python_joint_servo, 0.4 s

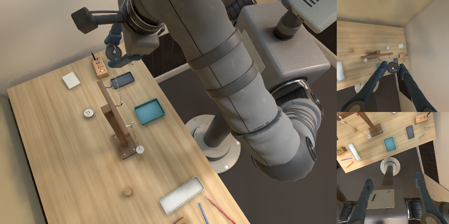R joints 138 29 -83 99 -96 141 -159, 327 -94 593, 0 0 -100, 10 -100 0, 124. L joints 130 27 -79 72 -106 114 -160, 559 79 674, 40 -37 -84, -5 -92 39, 35. Camera 529 417 1043, -13 -41 -91, -97 24 3
right.servo_j([2.416, 0.512, -1.457, 1.725, -1.667, 2.459, -2.778])
right.gripper.move(0.124)
left.servo_j([2.262, 0.472, -1.386, 1.260, -1.847, 1.988, -2.792])
left.gripper.move(0.035)

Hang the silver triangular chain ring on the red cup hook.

left.servo_j([2.243, 0.509, -1.364, 1.368, -1.844, 1.968, -2.712])
left.gripper.move(0.030)
